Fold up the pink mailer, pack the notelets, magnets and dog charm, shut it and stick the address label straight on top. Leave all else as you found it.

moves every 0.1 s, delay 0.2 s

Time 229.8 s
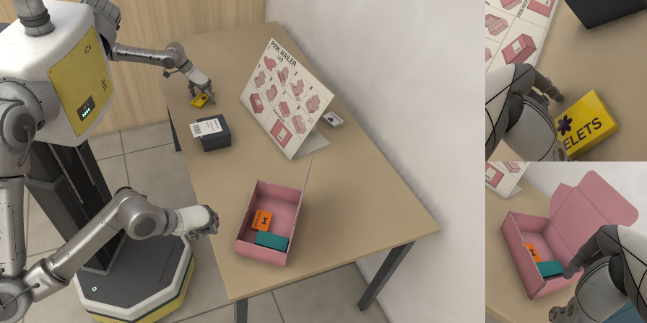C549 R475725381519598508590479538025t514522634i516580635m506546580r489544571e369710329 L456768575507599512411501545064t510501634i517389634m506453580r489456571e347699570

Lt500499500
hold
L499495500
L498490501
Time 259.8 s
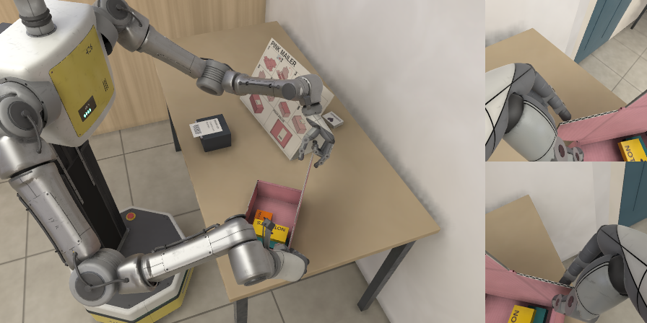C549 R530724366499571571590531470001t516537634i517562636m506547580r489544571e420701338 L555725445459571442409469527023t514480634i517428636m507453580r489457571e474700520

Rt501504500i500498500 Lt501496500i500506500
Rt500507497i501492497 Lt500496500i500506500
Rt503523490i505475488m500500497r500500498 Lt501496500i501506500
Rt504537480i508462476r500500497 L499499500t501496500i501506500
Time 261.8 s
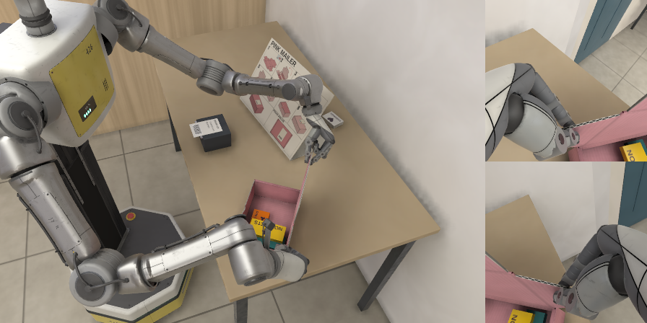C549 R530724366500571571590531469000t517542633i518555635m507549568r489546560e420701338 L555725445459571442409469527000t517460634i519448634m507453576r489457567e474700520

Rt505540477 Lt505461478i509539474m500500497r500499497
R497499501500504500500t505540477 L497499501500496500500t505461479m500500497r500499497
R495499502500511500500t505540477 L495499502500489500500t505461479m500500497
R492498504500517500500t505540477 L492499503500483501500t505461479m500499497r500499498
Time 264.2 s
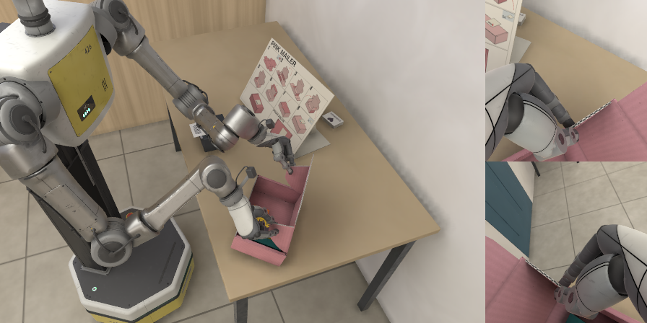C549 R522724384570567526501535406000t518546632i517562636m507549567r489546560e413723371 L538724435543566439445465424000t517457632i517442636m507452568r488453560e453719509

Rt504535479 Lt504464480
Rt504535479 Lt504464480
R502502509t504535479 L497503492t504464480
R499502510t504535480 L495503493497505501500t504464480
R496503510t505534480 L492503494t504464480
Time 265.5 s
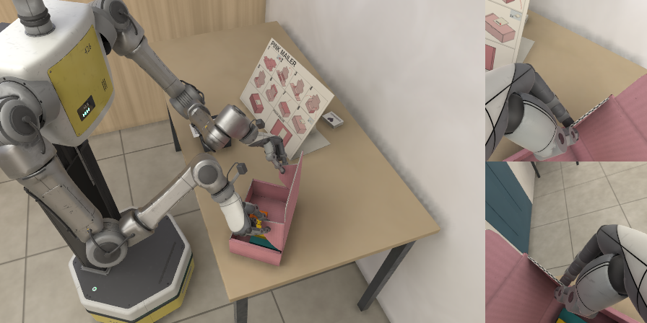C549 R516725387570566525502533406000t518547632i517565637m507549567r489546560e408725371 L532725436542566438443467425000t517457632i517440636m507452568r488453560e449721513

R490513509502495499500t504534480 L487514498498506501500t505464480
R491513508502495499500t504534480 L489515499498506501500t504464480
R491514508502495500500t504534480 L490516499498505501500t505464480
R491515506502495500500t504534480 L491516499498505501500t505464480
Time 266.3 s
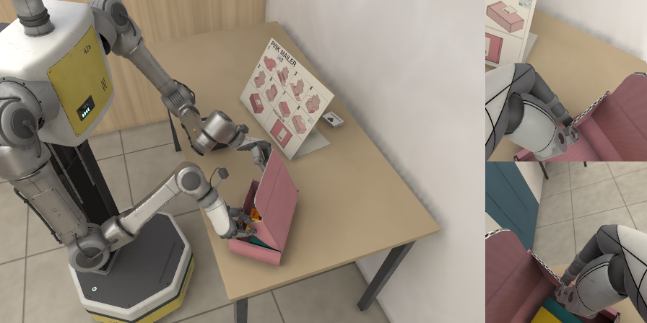C549 R507733390571565527509530405000t518547632i517565637m507549567r489546560e395729370 L523734440542564436437470429000t517457632i518439637m507452568r488453560e440726521

R495518501502495500500t504534480 L496517502499505501500t505464480e495500513
R495518501501495500500t504534480 L496517503499505501500t505464480e495499514
R495518500501496500500t504534480 L496517503499505501500t505464480e494500513
R495517500502496500500t504534480 L496516503499505501500t505464480e494500512
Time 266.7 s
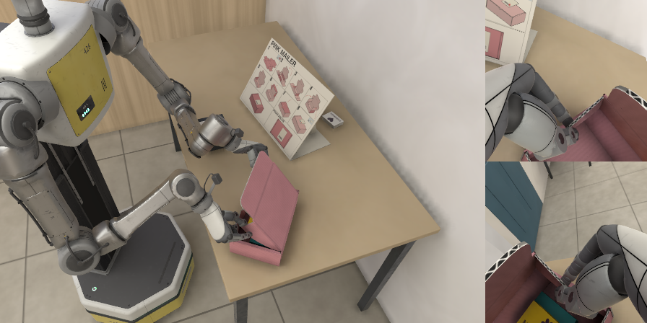C549 R504739390572563529513529405000t518547632i517565637m507549567r489546560e389730368 L520740441541563434434471431000t517457632i518439637m507452568r488453560e436727525

R496515500502496500500t504535480 L497514503t505464480e496500510
R497512500t505535480 L498511502t505463480
R498508500502497501500t505535480 L499507501499503502500t505463479
Rt505535479 Lt505463479
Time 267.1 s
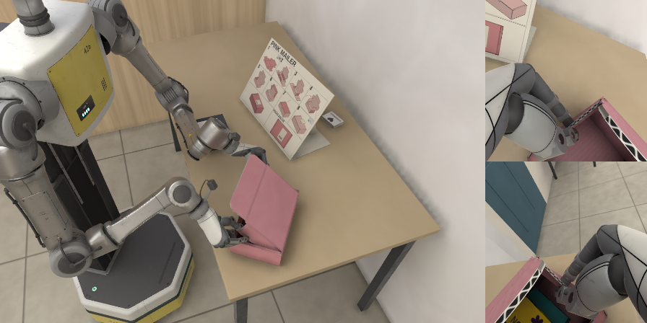C549 R501744390572562530516527405000t518546632i517564637m507549567r489546560e384730367 L519745443540563433431473433000t517458632i518440637m507452568r488453560e433727529

R500504501t505535480 Lt505463479
Rt505535480 Lt505463480
Rt504530484i509457477 Lt502478491i504528488
R500504501t503523490i507464484r500501500 L501502500t500498499i500503499
Rt502516494i505471489 L501501499t500500499i499499500
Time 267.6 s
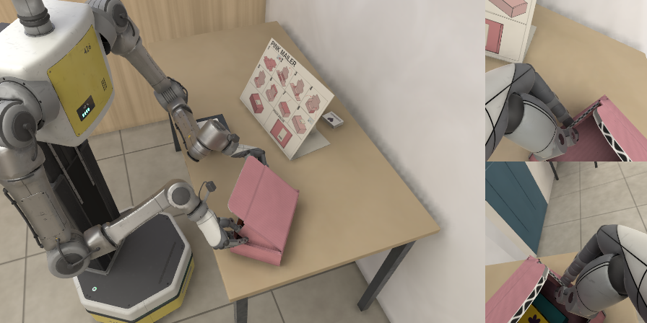C549 R501745389572562530516527405000t518546632i517564637m507549567r489546560e383731367 L519746443541562433430474433000t517458632i518440637m507452568r488453560e432728529

Rt502514495i504477492 L501500498t500499499i499498500
Rt502514495i503482493 L501499498499502502500
Rt502512496i503484495 L501499498t500499500i500499500
Rt502511496i502486495 L498496500t500503500i500496499
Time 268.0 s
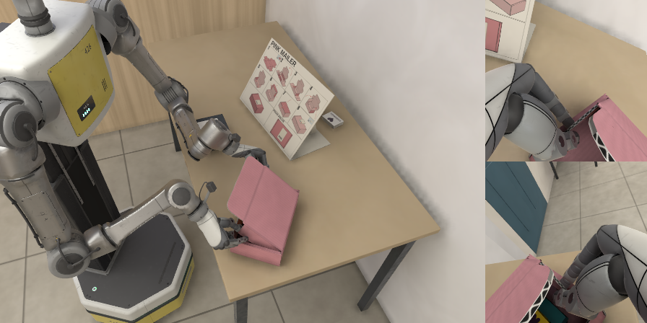C549 R501746390572562530516527405000t517542634i517561637m507549567r489547560e383731367 L519746443539563432430472434000t517461633i517438637m507452568r488453560e432727530

Rt502510497i502487496 L492491503t498509501i499490498m500502504r500502505
L485485505t498514501i499487497m500503505r501503507
Rt502509497i501489496 L481481508500501500500t498514501i499487498m500501507r501503507e496499510
Rt502509497 L480477514501502500500t498512500i500490500r500501506e497497516
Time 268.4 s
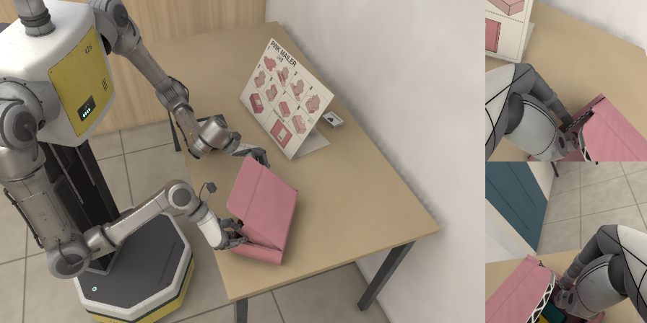C549 R501746390571562532517528406000t517541634i517561637m507549567r489547560e383731366 L517744443537563432430471435008t516467633i517431635m507453570r489455563e431727531

L483473523501504501500t498511500i500492501m500499506e498494523
Rt503509498i502490497 L487469527502507501500t498511500i500492501r500500503e503490529
Rt503509497 L491468526505511499500t498511501i500491501m500500503e513483534
Rt503509497 L497469520509517499500t498511500i500490500e525475535
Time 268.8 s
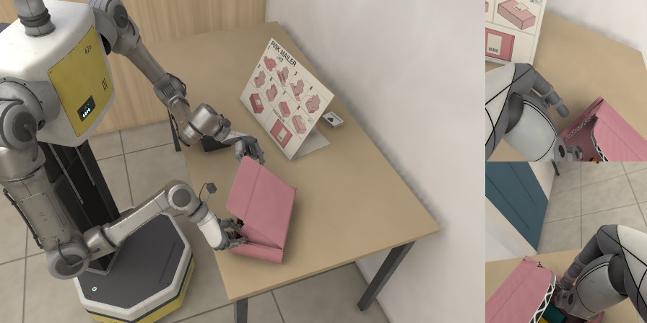C549 R501746390571562532517529406000t517541634i517561636m507549567r489547560e383730366 L509733451534564431427471438031t513482634i516417635m507453578r489456570e430725541

Rt503509498i501490497 L502470512513523498500t499508500i500492500e537466533
Rt503508498 L505471506516526498500
Rt503508498 L506471504517528498500t500501500
Rt503509497 L507472495517527497500t500498500
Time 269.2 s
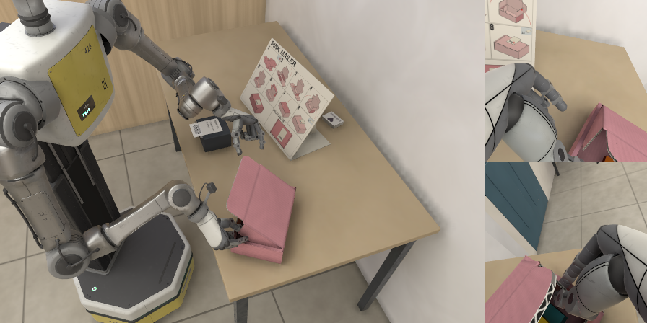C549 R501746390571563532517529406000t517542634i518561637m507549567r489547560e383730366 L508722458520572433414480453047t511494634i516407635m507453580r489457571e439716552

Rt503509497 L507475479517526496500
Rt503509497 L508478463518525495500e554463474
Rt503508497 L508479451518524495500e555464458
Rt503508497 L508480446518523494500e551466449
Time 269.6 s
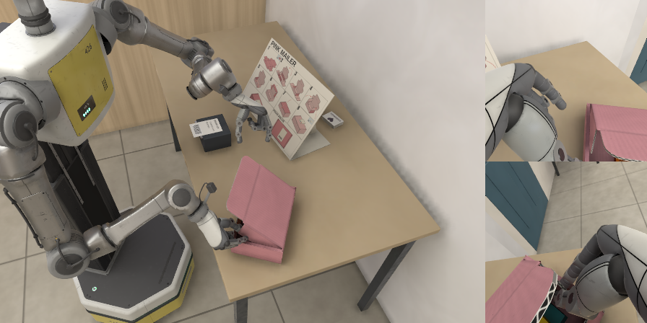C549 R501746390571563532517529406000t517542634i517561637m507549567r489547560e383731366 L510711455500587450401492487048t511494634i516405635m507453580r489457571e459699556

Rt503508497 L506483446517522494500e543467445
Rt503509498 L504490446515520494500e532473446
Rt503509498 L500501446511517495500e521483447
Rt503509498 L497510446508515496500e512492450
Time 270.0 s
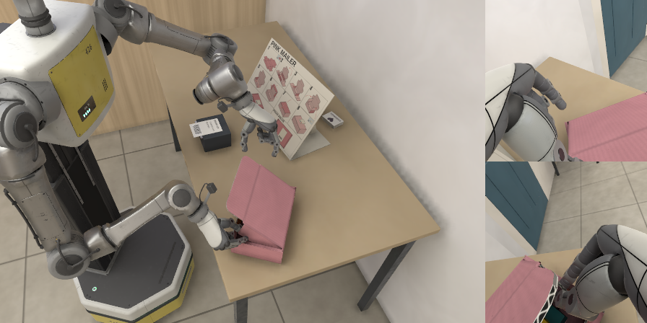C549 R501746390571563532517529406000t517541633i517561636m507549567r489547560e383731366 L513704434494597477402499521048t511494634i516405635m507453580r489457571e481684535

Rt503509497 L496513447507514496500e508493451
Rt503509497 L496513451506513496500e505493455
Rt503509497 L496512458505511497500
Rt503509497 L497508471503508498500
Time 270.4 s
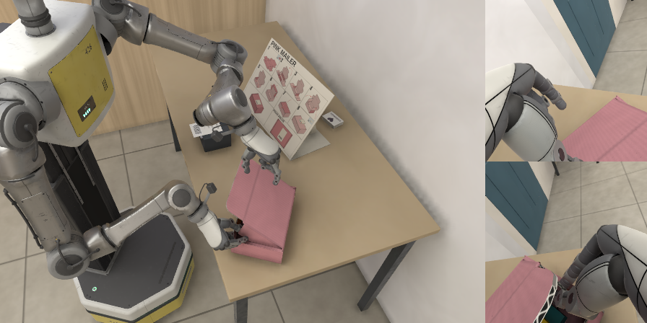C549 R501746390571563532517529406000t517541634i517561637m507549567r489547560e382731366 L513707411497600494410500545048t511494634i516405635m507453580r489457571e488677513

Rt503509497 L498504487
Rt503509497
Rt503509497
Rt503509497
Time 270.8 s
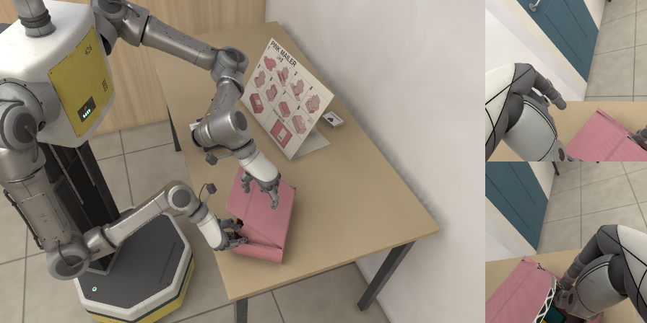C549 R501746389571562532518529406000t517541634i517561637m507549567r489547560e382731366 L512711398500600501417499555048t511494634i516405635m507453580r489457571e489675500

Rt503509498
Rt502507498i501492498
R500499500500499500500t501503499i500497499
R501498500500498500500t500500499i500501500
R501497500501497500500
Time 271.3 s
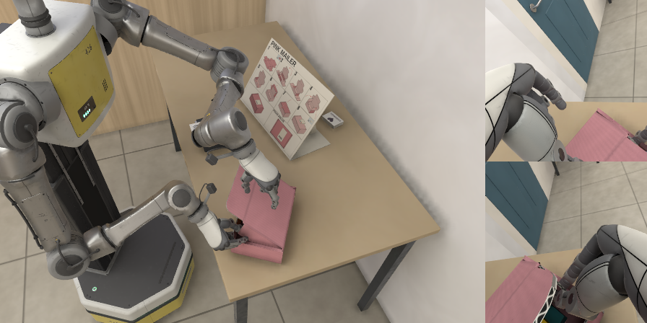C549 R501746390571562532518529406000t517541634i517561637m507549567r489547560e382731366 L512711398500600500416500555048t511494634i516405635m507453580r489457571e489676501

R500498499501497501500t500499500i500501500
R500497499500497500500i500501500
R500497500500497500500t500498500i500502499
R496497501502496500500t499493500i499507499m500500502r500499503
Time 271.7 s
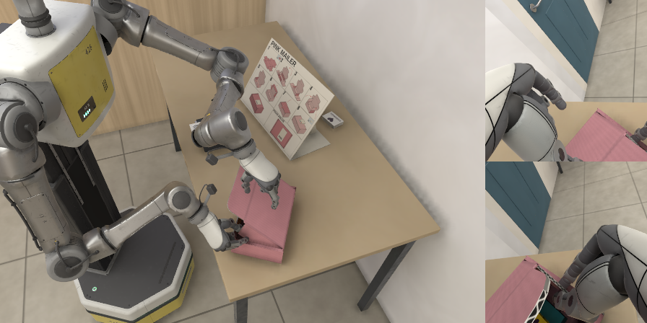C549 R501746389570563535520529407000t517540633i517563637m507549567r489547560e383730364 L513711398500600500416500555048t511494634i516405635m507453580r489457571e489676501

R492497502505495499500t498489500i499512498m500497505r500497506
R488496502507493498500t498487501i499514498m500499506r500497507e485494484
R485494503508491498500t498488500i500511499m500498505r500498507
R484495503509490498500t498489500i500508500m500500507r500499505
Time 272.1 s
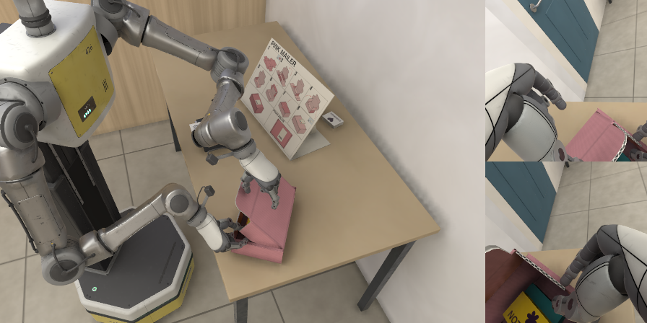C549 R499745390567560543527534410012t515531634i516572635m507547571r489545564e378729359 L513711398500600500416500555048t511493634i516405635m507453580r489457571e489676501

R486496504509489498500t499492500i500505501m500500506
R491500507510486498500r500500502
R497503511512484498500t500499500m500501502
R499505510511485498500t500501500
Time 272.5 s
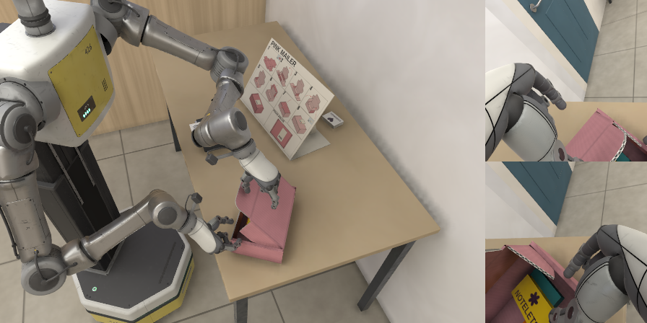C549 R494743391562553558540543419029t513519634i516582635m507546578r489543570e372726353 L513711398500600500416500555048t511493634i516405635m507453580r489457571e489676501

R500505507508489499500
R500507504504494499500
R500507502
R500506501
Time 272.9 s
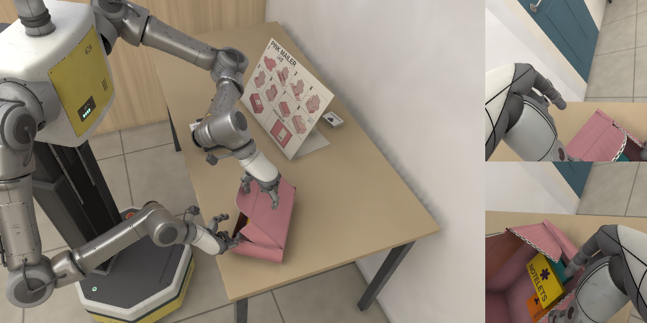C549 R493744396549541577556553436031t513518634i516583635m507547580r489544571e370721344 L513711398500600500416500555048t511493634i516405635m507453580r489457571e489676501

R500506501e504499498
R500506502e504499497
Ri498504500e503500499
Ri498506500 Lt500501500
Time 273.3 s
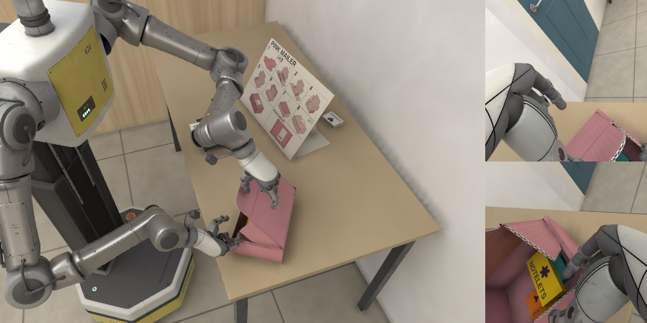C549 R493747396549540578558552437028t513519634i518579635m507547580r489544571e370720343 L512711398500600500416500555047t512493634i516405635m507453580r489457571e489676501

Ri497507500
Ri497508500
Ri496509500 L496502503500499500500
Ri496510500 L492505505500498500500
L489509507500496500500
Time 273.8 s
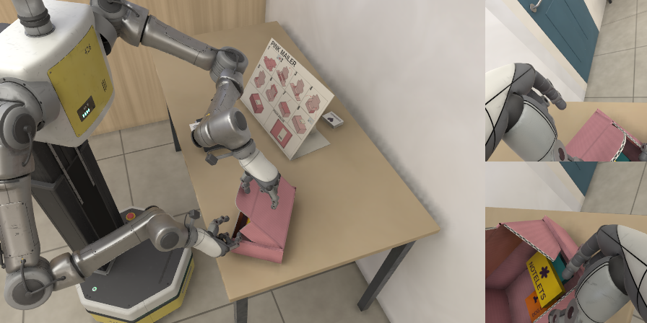C549 R493747396549540578558551437028t513519634i518578635m507547580r489544571e370720343 L512711398500600500416500555047t511493634i516405635m507453580r489457571e489676501

Ri496511500 L487511507500496500500
Ri496511500 L486513506500497500500t500502500
Ri496512500 L486514505500498500500
Ri496512500 L488516504t500503500
